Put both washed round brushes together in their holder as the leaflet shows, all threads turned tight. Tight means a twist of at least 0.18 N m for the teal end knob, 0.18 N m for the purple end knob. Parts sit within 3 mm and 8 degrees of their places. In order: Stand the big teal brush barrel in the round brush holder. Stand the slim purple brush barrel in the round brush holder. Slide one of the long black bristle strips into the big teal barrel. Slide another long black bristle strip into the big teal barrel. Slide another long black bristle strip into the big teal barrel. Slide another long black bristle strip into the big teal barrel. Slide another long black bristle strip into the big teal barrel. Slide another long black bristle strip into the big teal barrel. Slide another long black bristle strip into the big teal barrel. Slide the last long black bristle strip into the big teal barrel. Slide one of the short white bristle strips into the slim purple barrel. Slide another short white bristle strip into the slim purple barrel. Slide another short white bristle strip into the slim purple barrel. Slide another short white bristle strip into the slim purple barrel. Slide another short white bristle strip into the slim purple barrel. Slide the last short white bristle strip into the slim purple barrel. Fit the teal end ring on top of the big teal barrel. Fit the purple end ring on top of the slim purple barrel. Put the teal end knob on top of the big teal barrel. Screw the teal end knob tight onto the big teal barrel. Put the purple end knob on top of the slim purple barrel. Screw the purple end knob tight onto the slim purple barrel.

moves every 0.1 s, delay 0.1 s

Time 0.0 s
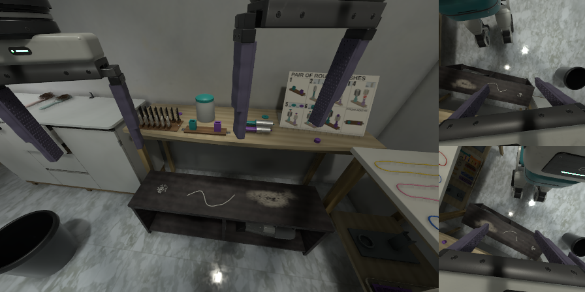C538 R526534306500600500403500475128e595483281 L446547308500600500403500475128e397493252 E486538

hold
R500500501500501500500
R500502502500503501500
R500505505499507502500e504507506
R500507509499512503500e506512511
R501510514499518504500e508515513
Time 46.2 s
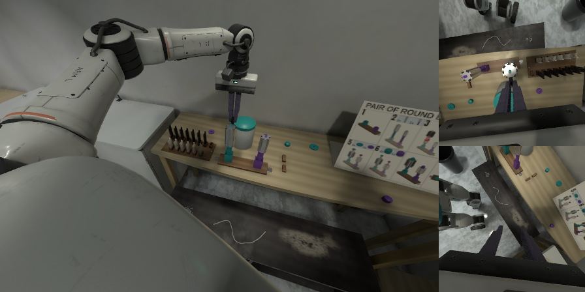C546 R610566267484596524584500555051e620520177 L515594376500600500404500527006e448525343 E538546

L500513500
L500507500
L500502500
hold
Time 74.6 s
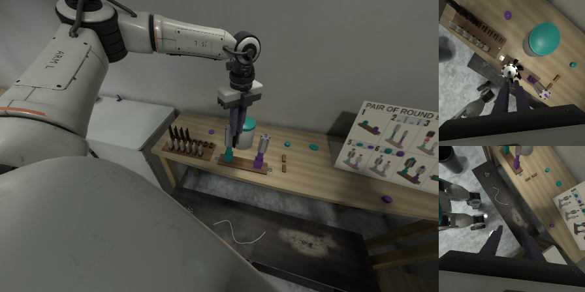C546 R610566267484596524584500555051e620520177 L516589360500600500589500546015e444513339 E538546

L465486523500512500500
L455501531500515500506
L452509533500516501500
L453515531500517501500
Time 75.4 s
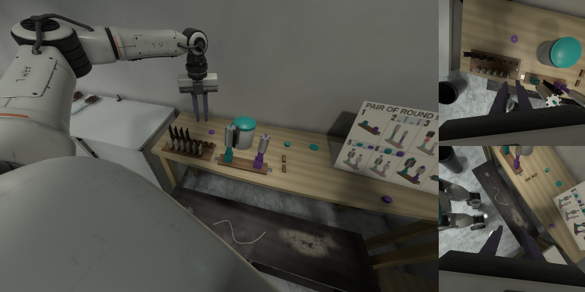C546 R610566267484596524584500555051e620521177 L479597384500600499600500501021e421523337 E538546

L459530527501517501500
L462531526501516501500
L468532522501513500500
L477530515500510500500
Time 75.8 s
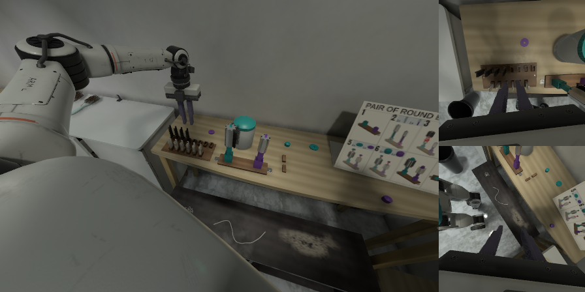C546 R610566267484596524584500555051e620520177 L463611395500600500598500478021e418530336 E538546

L489525508500506500500
L497516503501503500500
L500507500
hold
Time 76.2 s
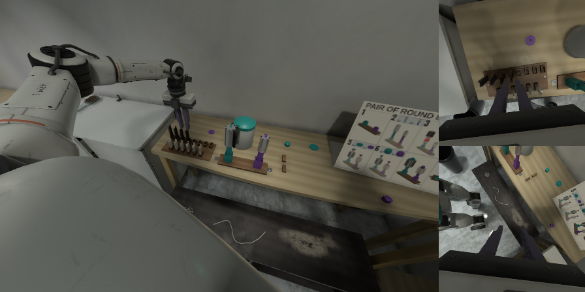C546 R610566267484596524584500555051e620520177 L460619397500600500596500472021e419532337 E538546

hold
hold
L500506501
L500513501
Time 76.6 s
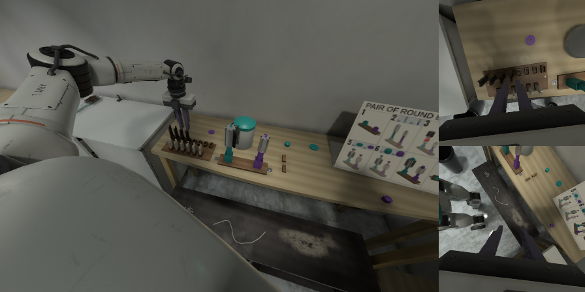C546 R610566267484596524584500555051e620520177 L460620397500600500596500473021e419533337 E538546

L500517500500499500500
L500517500
L500514500
L500511500
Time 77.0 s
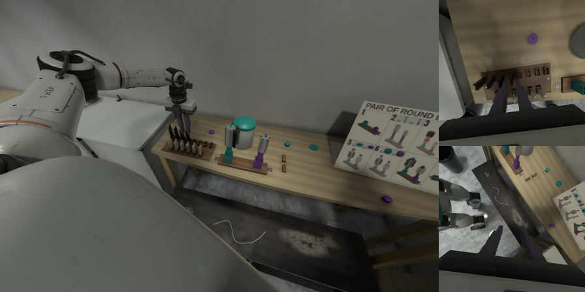C546 R610566267484596524584500555051e620520177 L460627397500600500596500473021e421535338 E538546

L499507500
hold
L500500500
L500499500500500500479
hold
L500500500
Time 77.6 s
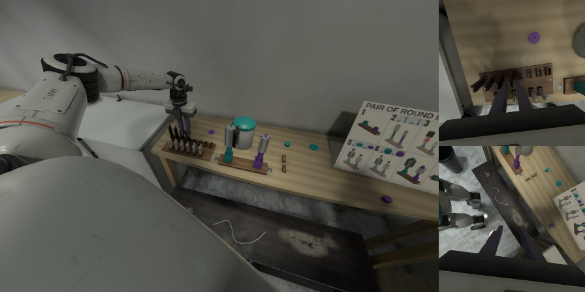C546 R610566267484596524584500555051e620520177 L459628397500600500596500473021e421536338 E538546

hold
hold
hold
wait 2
L500489500e499492499
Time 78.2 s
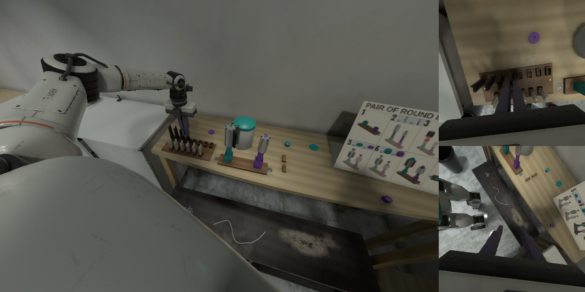C546 R610566267484596524584500555051e620520177 L460628397500600500596500473006e421536338 E538546

L501477500
L503464498
L507457494
L516455487
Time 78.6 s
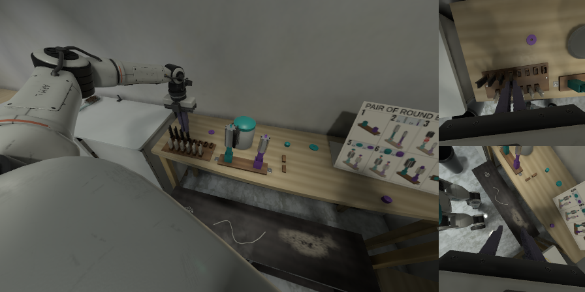C546 R610567267484596524584500555051e620521177 L460617397500600500596500473006e418531336 E538546

L525456480
L531458476
L534459474
L534460473e510482501
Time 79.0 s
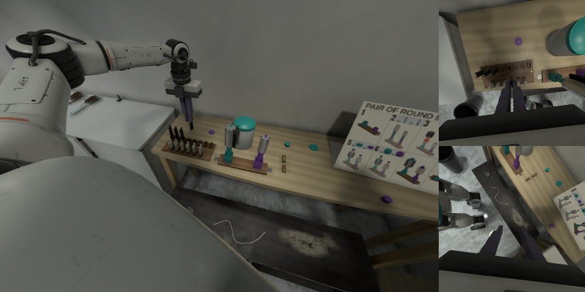C546 R610567267484596524584500555051e620521177 L472598388500600501596500474006e418525336 E538546

L535460473e513480501
L535460473e516480501
L535461472
L537466470
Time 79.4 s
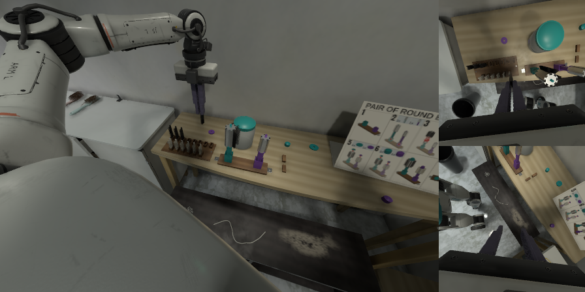C546 R610566266484596524584500555051e620520177 L487580376500600501596500474006e424515336 E538546

L540475469
L541489469
L538501471
L527509479
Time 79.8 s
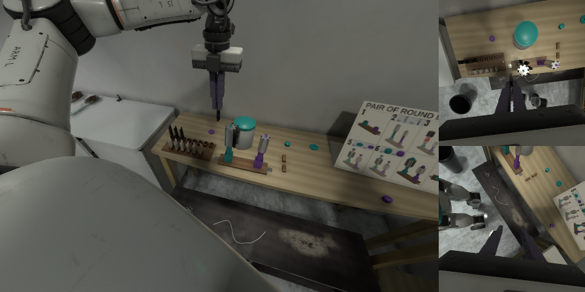C546 R610566267484596524584500555051e620520177 L504571362499600500596501473006e435510337 E538546

L515512489
L506509496e503498500
Le500499500
hold
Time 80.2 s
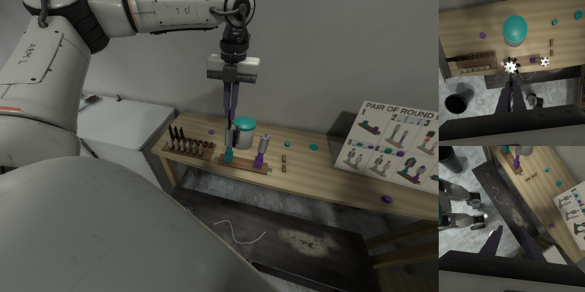C546 R610566267484596524584500555051e620520177 L510575358500600500596500473006e438510337 E538546

hold
hold
hold
L499501500
L499503500
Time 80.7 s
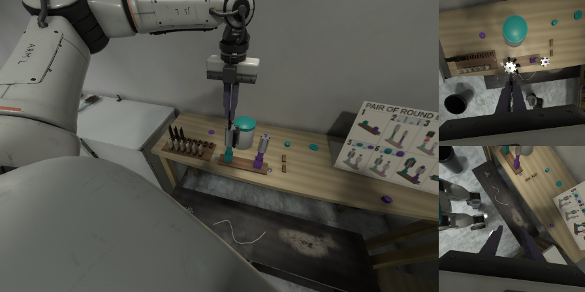C546 R610566267484596524584500555051e620521177 L510575358500600500596500473006e437510338 E538546

L500505500
L500505500
L500505500
L500505500
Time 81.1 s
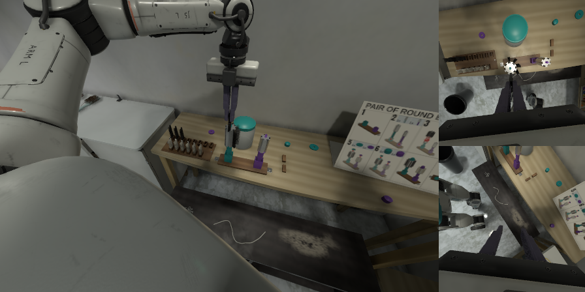C546 R610566267484596524584500555051e620520177 L510577358500600500596500473006e437511338 E538546

L500504500
hold
hold
hold
L500511500
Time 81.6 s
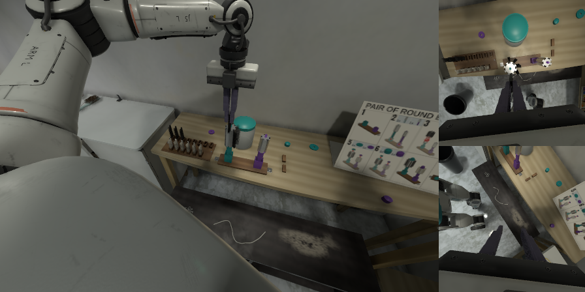C546 R610566267484596524584500555051e620520177 L510578358500600500596500473006e437512338 E538546

L500522500
L500529500
L500531500
L500530500e501507502
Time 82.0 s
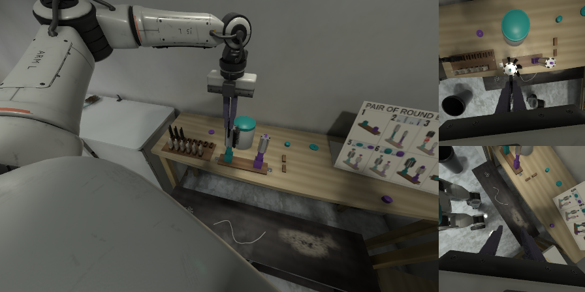C546 R610566267484596524584500555051e620520177 L510588358500600500596500474006e437516340 E538546

L500525500
L500518500
L500513500
L500507500
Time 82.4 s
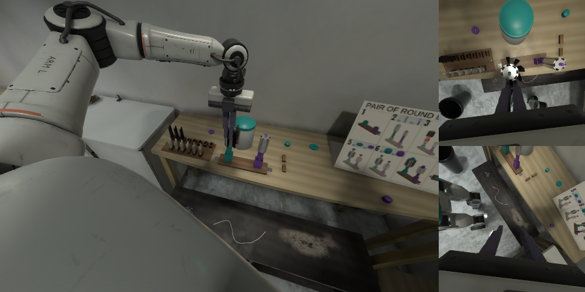C546 R610566267484596524584500555051e620520177 L510598358500600500596500473006e438518340 E538546

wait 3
L500500500500500500510
L500500500500500500509
hold
hold
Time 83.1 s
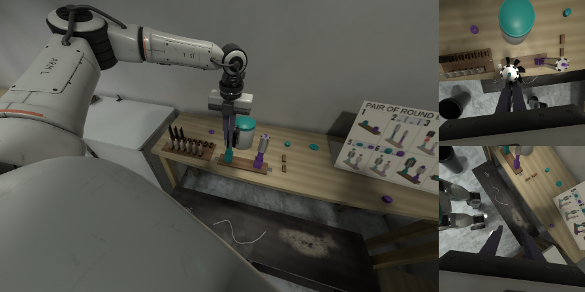C546 R610566267484596524584500555051e620520177 L510599358500600500596500473006e438518340 E538546

hold
hold
L500495500
L500485500
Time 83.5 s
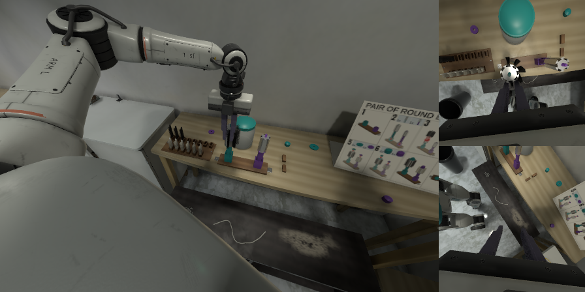C546 R610566267484596524584500555051e620520177 L510598358500600500596500473015e438518340 E538546

L497473502
L493465505
L481472513500500500505
L466488525
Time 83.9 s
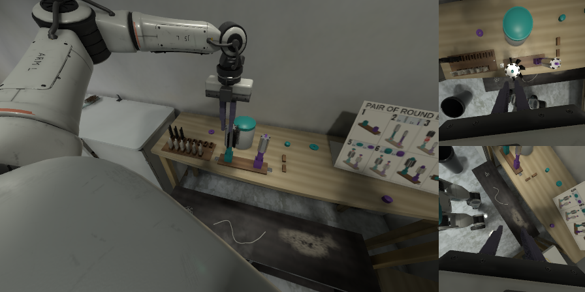C546 R610566267484596524584500555051e620520178 L506586361500600500596500473015e434515339 E538546

L456503533500500500507
L453513533e473512495
L454519532500500501500e477512495
L457523531e482513496
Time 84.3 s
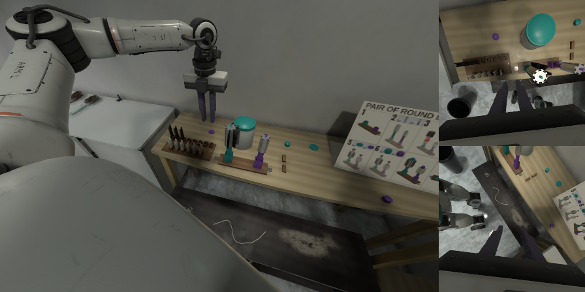C546 R610566267484596524584500555051e620521177 L486590375500600500596500473022e422520336 E538546

L457526531e484514496
L457527531e486513496
L457526531
L457526530
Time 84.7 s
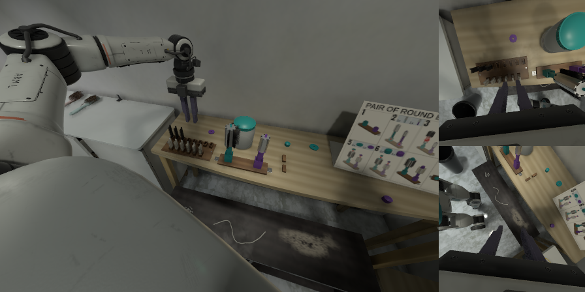C546 R610566267484596524584500555051e620520177 L467602388500600499596500473022e416526335 E538546

L461528528
L467530524
L477529517
L489524509
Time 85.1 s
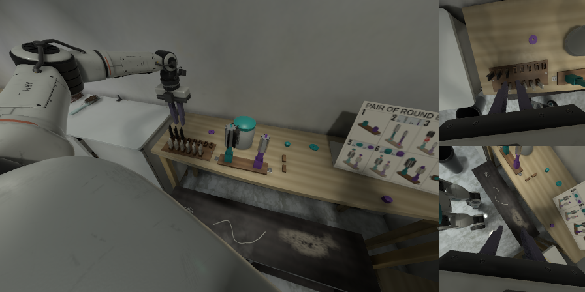C546 R610566267484596524584500555051e620520177 L453614399500600499596500473022e416531335 E538546

L497516503
L500507501
hold
hold
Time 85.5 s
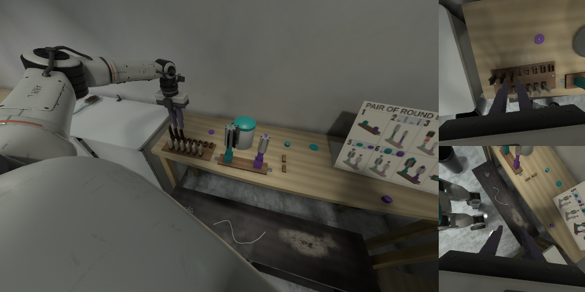C546 R610566267484596524584500555051e620520177 L452619399500600500596500473022e416533336 E538546

L501506500
L500513500
L500517500
L500517500
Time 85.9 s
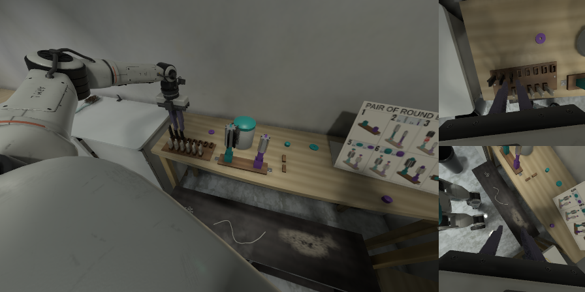C546 R610566267484596524584500555051e620520177 L452623399500600500596500473022e417534336 E538546

L500515501
L500512500
L500506500
hold
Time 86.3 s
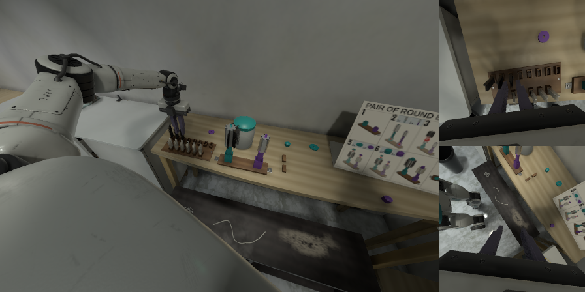C546 R610566267484596524584500555051e620520177 L452628399500600500596500473022e419536337 E538546

L500500500
L500500500500501500478
hold
L500500500500500500500
hold
